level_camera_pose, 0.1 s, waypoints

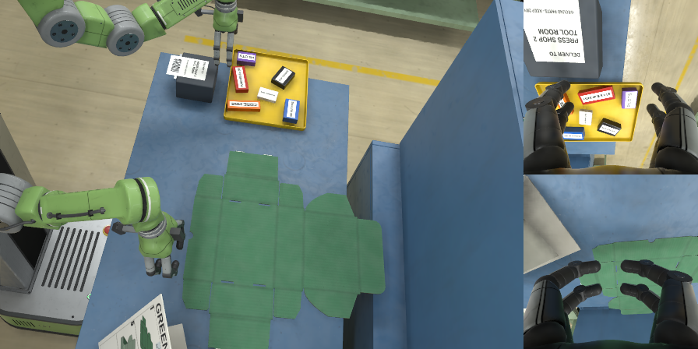R -56 1078 415, 22 97 -3, 13 0 99, 25, tips 18 -20 131, 18 21 131, -18 21 131, -18 -21 131. L 46 1133 1113, 8 100 -1, 10 0 100, 118, tips 18 67 147, 18 -67 148, -18 -67 147, -18 67 147. Base. Camera 2064, 12 85 51, 99 -13 0
R486770354522597497513500599025t500500500i500500500m500500500r500500500 L511783528508600499510500600118t500500500i500500500m500500500r500500500 B500500500

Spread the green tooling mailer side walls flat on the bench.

R496773349521598498512500599019i500496500m500496500r500504500 L517784518507600499512500599102t500492499i500510499m500511499r500490499
